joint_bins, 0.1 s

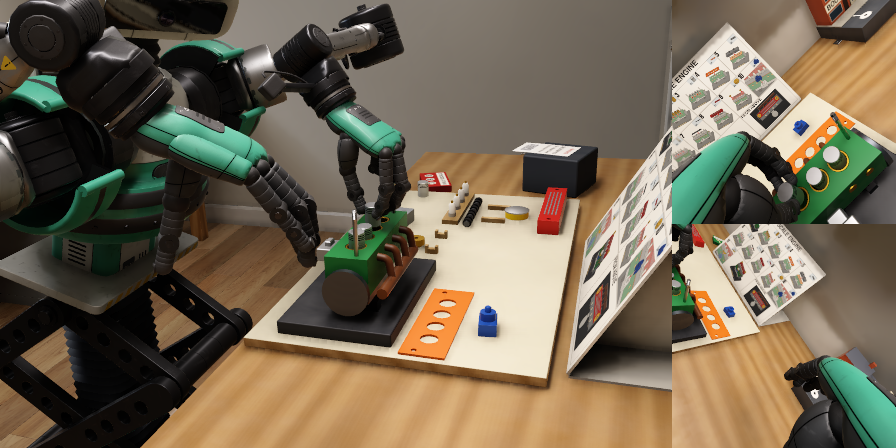R joints 122 93 -76 107 107 -83 -12, 459 -398 1028, 0 1 -100, 87 50 1, 96, tips 15 -12 123, 21 106 124, 4 106 125, -13 107 122, -28 104 102. L joints 123 30 -88 122 72 -86 83, 453 -21 945, -1 1 -100, -98 18 1, 13, tips 15 -33 124, 24 -60 126, 6 -61 125, -10 -43 56, -22 -42 51. Torso joints 141. Base. Camera 759 -907 1256, -35 87 -34, 93 36 -6

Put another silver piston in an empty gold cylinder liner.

128 128 128 128 128 128 128 255 128 128 128 128 128 128 128 128 128 128 128 128 128 128 128 128 127 128 128 128 128 129 0 128 128 128 128 128 128 128 128 128 128 128 128 128 128 128 128 128 128 128
